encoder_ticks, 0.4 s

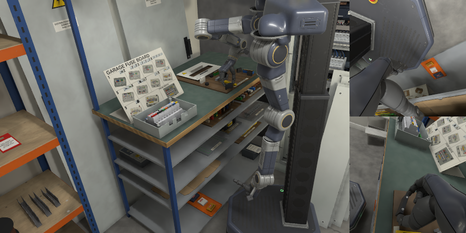R joints 15 81 124 105 -70 -100 -160, 255 -356 905, -12 17 -98, 81 59 0, 29, tips 15 15 125, 15 75 125, 7 43 74, -10 40 66, -22 39 59. L joints 38 -10 2 18 70 -37 47, 171 92 513, 72 -58 -38, 49 5 87, 96, tips 15 12 123, 21 -106 124, 4 -106 125, -13 -107 122, -28 -104 102. Torso joints 660. Base. Camera 162 1231 1616, 23 -84 -50, -97 -21 -10
2219,2972,3455,3241,1250,915,228,29,15,15,125,15,75,125,7,43,74,-10,40,66,-22,39,59,2478,1935,2072,2248,2841,1626,2586,96,15,12,123,21,-106,124,4,-106,125,-13,-107,122,-28,-104,102,660,0,0,2048

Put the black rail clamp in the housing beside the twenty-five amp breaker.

2207,2999,3423,3271,1226,888,233,13,16,24,123,16,67,124,7,43,68,-10,41,60,-20,40,56,2478,1936,2073,2247,2841,1626,2586,96,15,12,123,21,-106,124,4,-106,125,-13,-107,122,-28,-104,102,660,0,0,2048
